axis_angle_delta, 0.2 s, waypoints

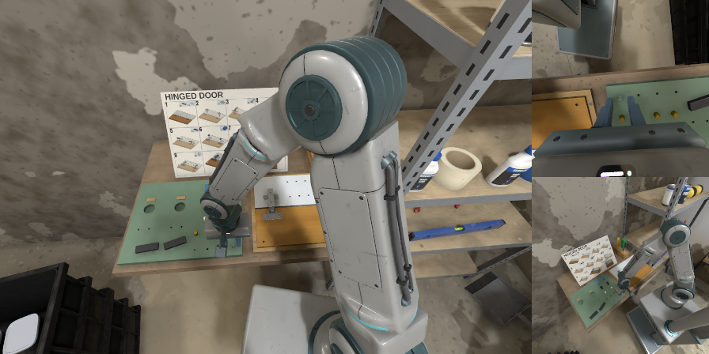R 279 304 34, 0 1 -100, -23 97 0, 26. Base. Camera -1 162 687, 63 10 -77, 16 -99 0

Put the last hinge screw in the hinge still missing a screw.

position: 0.0 -0.1 -1.2
